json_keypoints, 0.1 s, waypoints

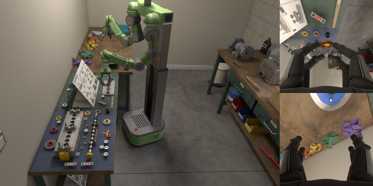R 287 -573 1110, 17 -33 -93, 88 47 -1, 126, tips 18 -74 147, 18 74 147, -18 74 147, -18 -74 147. L 487 218 1014, 16 53 -83, -95 30 1, 33, tips 19 24 146, 18 -25 147, -18 -12 143, -18 12 143. Base. Camera 836 1711 2023, -33 -74 -58, -92 38 5
{"right": {"points": [266.6, -533.0, 1221.1, 222.1, -607.1, 1110.4, 351.2, -538.8, 1109.1], "thumb": [18.4, -73.8, 146.7], "index": [18.4, 73.7, 146.7], "middle": [-18.4, 73.7, 146.7], "ring": [-18.4, -73.7, 146.7]}, "left": {"points": [467.9, 154.1, 1113.5, 462.2, 225.9, 1013.9, 512.6, 210.1, 1013.6], "thumb": [18.5, 24.1, 146.4], "index": [18.4, -24.7, 146.6], "middle": [-18.4, -11.9, 143.1], "ring": [-18.4, 11.9, 143.1]}, "base": [0.0, 0.0, 0.000]}

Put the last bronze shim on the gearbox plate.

{"right": {"points": [261.0, -531.1, 1224.3, 217.0, -604.7, 1113.0, 345.9, -536.0, 1112.5], "index": [18.4, 73.6, 146.7], "middle": [-18.4, 73.6, 146.7], "ring": [-18.4, -73.6, 146.7]}, "left": {"points": [463.7, 156.9, 1114.5, 465.2, 226.4, 1014.8, 501.9, 214.8, 1014.7], "thumb": [18.5, 16.2, 144.1], "index": [18.4, -11.7, 143.3], "middle": [-18.4, -12.1, 142.5], "ring": [-18.4, 12.0, 142.6]}, "base": [-47.4, 31.8, -0.078]}
